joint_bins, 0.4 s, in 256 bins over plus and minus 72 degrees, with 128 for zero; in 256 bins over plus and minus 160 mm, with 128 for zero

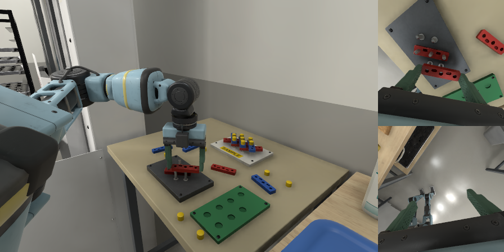R joints 11 126 38 100 -52 99 -150, 415 -379 296, 0 0 -100, 0 -100 0, 110. L joints 91 107 -63 122 98 -88 97, 305 519 66, -1 0 -100, 99 -17 -1, 81. Torso joints 405. Base. Camera 317 -4 388, 0 93 -36, 100 -1 -2

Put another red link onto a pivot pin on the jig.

128 128 128 128 128 128 128 255 126 128 124 129 125 134 128 166 128 128 128 128
